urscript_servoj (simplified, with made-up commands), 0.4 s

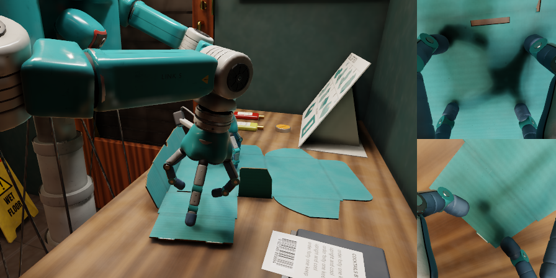R joints 55 40 -56 85 74 -96 44, 457 -225 72, -18 -1 -98, 98 11 -18, 47, tips 0 -30 111, 95 0 109, 0 30 111, -96 0 108. L joints 63 20 -74 76 66 -80 -67, 454 57 15, 0 0 -100, 69 72 0, 97, tips 0 55 124, 55 0 123, 0 -55 123, -56 0 123. Torso joints 480. Base. Camera 563 -654 340, -19 92 -35, 98 20 1
right: servoj([0.9522, 0.7054, -0.9855, 1.4865, 1.2840, -1.6749, 0.7594])
right: rq_move(161)
right: set_thumb([0.000, -0.030, 0.111])
right: set_index([0.095, 0.000, 0.109])
right: set_middle([0.000, 0.030, 0.111])
right: set_ring([-0.096, 0.000, 0.108])
left: servoj([1.0977, 0.3485, -1.2886, 1.3191, 1.1552, -1.3941, -1.1648])
left: rq_move(60)
left: set_thumb([0.000, 0.055, 0.124])
left: set_index([0.055, 0.000, 0.123])
left: set_middle([0.000, -0.055, 0.123])
left: set_ring([-0.056, 0.000, 0.123])
set_torso([0.480])
set_base([0.000, 0.000, 0.0000])

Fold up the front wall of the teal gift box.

right: servoj([1.0572, 0.4805, -1.0338, 0.8875, 1.2829, -1.6315, 0.4337])
right: set_index([0.097, 0.000, 0.108])
right: set_ring([-0.096, 0.000, 0.109])
left: servoj([1.0821, 0.3447, -1.2989, 1.3055, 1.1407, -1.3703, -1.1700])
left: rq_move(66)
left: set_thumb([0.000, 0.054, 0.124])
left: set_index([0.044, 0.000, 0.124])
left: set_middle([0.000, -0.052, 0.124])
left: set_ring([-0.052, 0.000, 0.124])
